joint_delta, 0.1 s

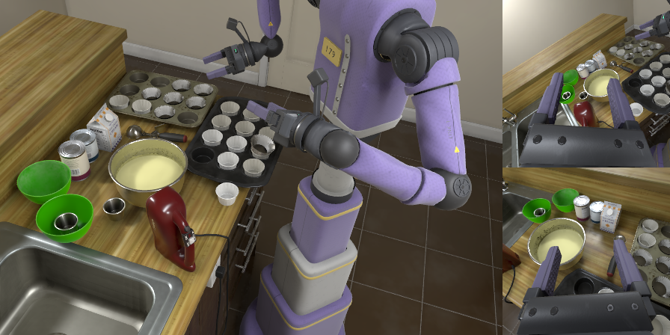R joints -37 90 -44 123 -61 -75 -39, 220 -349 326, 91 -26 -33, -26 -96 4, 61. L joints 2 46 -5 129 109 -49 103, 290 65 500, 29 -95 -10, -86 -21 -46, 51. Torso joints 736. Camera 669 675 1042, -37 -62 -70, -89 46 6

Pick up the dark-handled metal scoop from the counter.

R530600526517678599547500 L528489468506456498451500
